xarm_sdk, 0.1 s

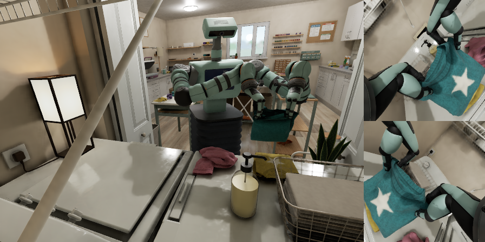R 498 17 220, 12 1 -99, 99 -4 12, 3, tips 13 26 105, 18 41 105, 4 41 106. L 531 130 219, 10 -8 -99, -81 57 -13, 0, tips 12 -29 105, 19 -40 105, 6 -40 105. Base. Camera 1133 -371 470, -93 11 -35, 14 99 -6
right.set_servo_cartesian([498.1, 16.6, 219.7, 173.1, -0.6, 87.5])
right.set_gripper_position(28)
right.move_thumb(12.7, 25.6, 104.9)
right.move_index(18.0, 40.7, 105.1)
right.move_middle(4.3, 40.9, 105.6)
left.set_servo_cartesian([530.6, 129.6, 219.2, -172.6, -0.6, -125.3])
left.set_gripper_position(0)
left.move_thumb(12.5, -28.7, 104.8)
left.move_index(18.6, -40.3, 104.9)
left.move_middle(6.4, -40.0, 105.5)
base.move(0.0, 0.0, 0.0)

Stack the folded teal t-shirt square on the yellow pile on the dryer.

right.set_servo_cartesian([499.5, 25.6, 209.1, 173.7, -1.1, 84.0])
right.set_gripper_position(0)
right.move_thumb(15.7, 53.1, 93.9)
right.move_index(15.4, 23.5, 96.2)
right.move_middle(4.3, 32.7, 100.3)
left.set_servo_cartesian([538.9, 135.5, 208.5, -172.9, -0.3, -128.8])
left.move_thumb(16.0, -55.7, 92.8)
left.move_index(14.5, -22.7, 96.1)
left.move_middle(4.0, -31.8, 100.6)
